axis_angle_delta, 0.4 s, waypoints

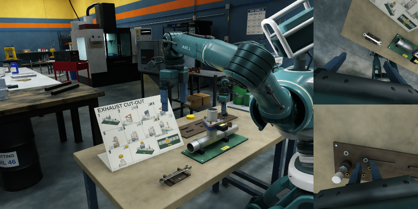R 475 -434 53, 0 0 -100, -13 99 0, 25. L 352 370 335, 0 0 -100, 0 -100 0, 110. Base. Camera -58 1002 554, 59 -76 -28, -80 -60 -4

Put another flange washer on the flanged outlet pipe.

right position: 0.1 0.0 -3.5; rotation: 0.30 -0.05 0.95 0.7
left position: 0.0 0.0 0.0
base: 0.0 0.0 0.0
